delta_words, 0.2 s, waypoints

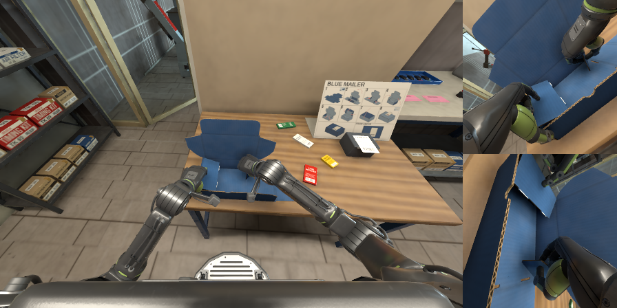R 80 585 388, 25 89 37, -82 -1 58, 0, tips 17 37 105, 19 51 108, 6 45 62, -11 43 56, -22 42 51. L -114 544 308, 2 97 23, -17 23 -96, 48, tips 15 -4 125, 15 -89 125, 6 -44 74, -10 -41 66, -21 -39 59. Base. Head 0 50. Camera 623, 0 77 64, 100 0 0

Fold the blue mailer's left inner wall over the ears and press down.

R right 1 down 10 near 2 tipnear 1 open 1t504520488i505482485m500500501r500500500l501498501 L left 2 tipaway 0 close 2t500498500i500500500m500500500r500500499l499500499 B500500499 E502500
